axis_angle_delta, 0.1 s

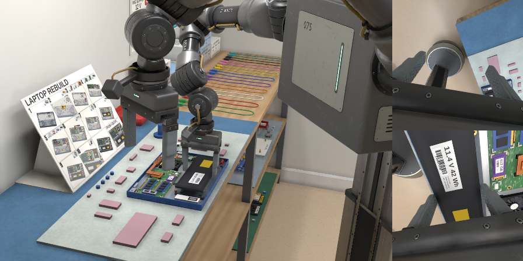R 245 -397 60, 0 0 -100, 82 -57 0, 79. L 530 123 371, 0 0 -100, 34 -94 0, 110. Base. Camera 742 981 766, -31 -88 -37, -95 31 4

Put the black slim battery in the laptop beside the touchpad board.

right position: -0.5 -0.6 -0.7; rotation: -0.02 0.03 -1.00 0.1; gripper: 7.0
left position: 0.1 0.1 -0.1
base: 0.0 0.0 0.0
